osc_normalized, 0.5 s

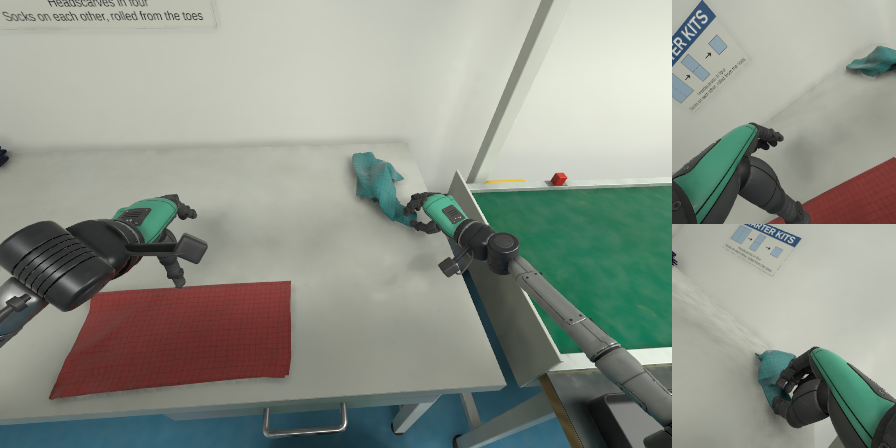R 609 -243 802, 58 28 -76, 69 33 65, 12, tips 15 34 124, 21 61 125, 4 62 125, -13 61 121, -28 63 109. L 456 201 937, 26 0 -96, -96 -1 -26, 96, tips 15 13 123, 21 -106 124, 4 -106 125, -12 -107 122, -28 -104 103. Base. Head -6 41. Camera 128 -8 1319, 68 -7 -73, -10 -100 1

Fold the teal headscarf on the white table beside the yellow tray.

[-0.022, -0.012, -0.008, 0.056, -0.107, -0.004, 1.00, 0.010, 0.099, -0.028, 0.000, -0.044, -0.015, 0.000, -0.030, -0.008, 0.000, -0.029, 0.000, -0.001, -0.029, 0.000, 0.000, 0.000, 0.000, 0.000, 0.000, 0.000, -1.00, 0.000, 0.000, 0.000, 0.000, 0.000, 0.000, 0.000, 0.000, 0.000, 0.000, 0.000, 0.000, 0.000, 0.000, 0.000, 0.000, 0.000, 0.000, 0.000, 0.000]
